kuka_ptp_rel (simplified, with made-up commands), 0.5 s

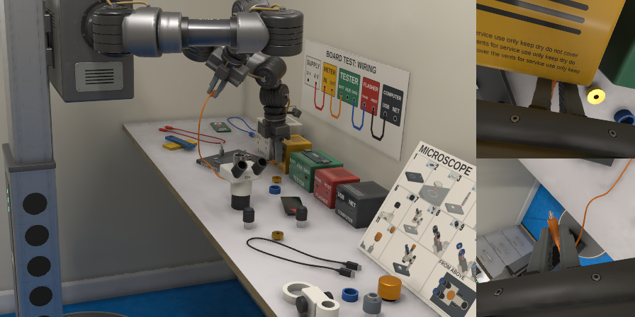R joints 91 28 -86 119 -61 15 139, 404 -26 291, -21 52 -83, 68 -53 -51, 11. L joints 78 -15 -120 28 -62 13 139, 643 19 52, 11 -1 -99, -3 -100 0, 11. Torso joints 775. Base. Camera -282 -1814 716, 38 87 -31, 92 -38 3

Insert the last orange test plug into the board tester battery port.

R: PTP_REL {A1 -0.01, A2 0.01, A3 -0.01, A4 -0.05, A5 0.00, A6 0.03, A7 -0.06}
R: GRIP(0.2)
L: PTP_REL {A1 -0.10, A2 -0.23, A3 -0.36, A4 -0.60, A5 0.16, A6 0.34, A7 -0.19}
L: GRIP(28.6)
SET_base({forward -0.3, left 0.0, turn_left 0.04})
